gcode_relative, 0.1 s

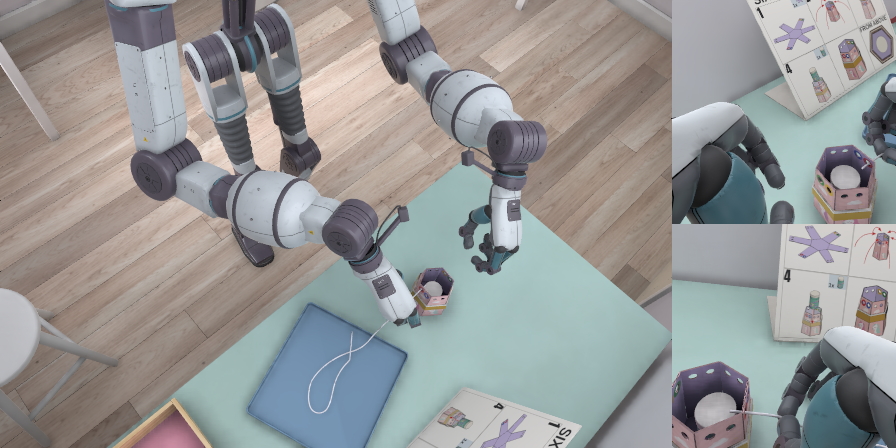R 698 -96 855, 10 33 -94, 95 -31 -1, 0, tips 24 50 133, 29 64 135, 9 56 79. L 703 69 916, -10 -33 -94, -96 27 1, 6, tips 24 -40 133, 26 -77 135, 8 -54 93. Base. Camera 880 -490 1932, -34 32 -88, 60 80 6

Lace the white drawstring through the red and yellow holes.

T1 G91 G1 X-0.7 Y3.8 Z-0.2 A1.2 B-0.1 C0.0 S0.0
T2 G91 G1 X0.0 Y0.0 Z0.0 A0.0 B0.0 C0.0 S5.3
